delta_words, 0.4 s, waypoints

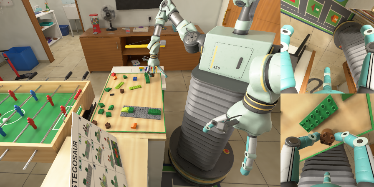R 79 640 1045, 0 100 0, 90 0 43, 92, tips 0 -24 147, 21 13 146, -98 56 127. L 262 403 257, 0 100 0, -78 0 62, 142, tips 0 82 147, 71 -41 147, -71 -41 147. Base. Camera 708, -3 62 78, 100 5 0

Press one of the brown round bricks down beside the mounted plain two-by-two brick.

R left 91 up 3 near 136 ccw 18 close 15t500506497i495493497m500500500 L right 0 B500500500
